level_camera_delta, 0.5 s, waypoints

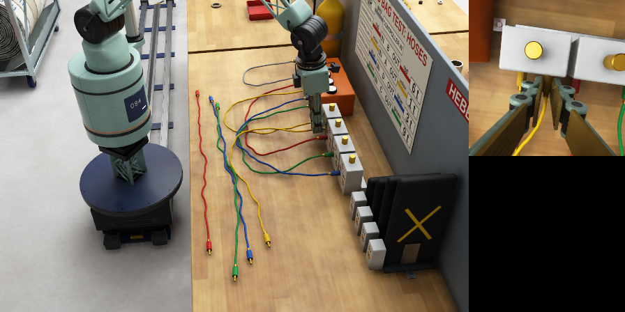R 229 1035 1361, 12 99 1, 7 0 -100, 13. Base. Camera 1895, -3 65 76, 100 4 0

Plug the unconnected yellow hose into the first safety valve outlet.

R509500501499499499487
